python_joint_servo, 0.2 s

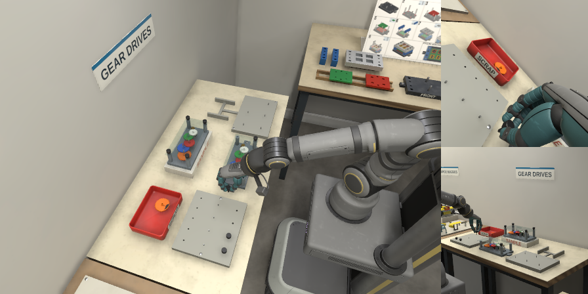R joints 44 -17 63 121 3 30 20, 440 152 91, 4 0 -100, 100 1 4, 6, tips 13 30 104, 21 48 105, 5 49 105. Torso joints 386. Base. Camera 317 586 791, 21 -62 -75, -95 -31 -1
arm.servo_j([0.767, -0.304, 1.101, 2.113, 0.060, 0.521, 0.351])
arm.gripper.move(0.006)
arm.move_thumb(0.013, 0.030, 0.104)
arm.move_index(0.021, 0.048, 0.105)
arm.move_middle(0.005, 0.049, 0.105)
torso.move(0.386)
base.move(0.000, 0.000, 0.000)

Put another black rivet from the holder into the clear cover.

arm.servo_j([0.771, -0.202, 0.969, 2.075, 0.041, 0.509, 0.205])
arm.gripper.move(0.000)
arm.move_thumb(0.013, 0.044, 0.099)
arm.move_index(0.019, 0.040, 0.102)
arm.move_middle(0.004, 0.041, 0.102)
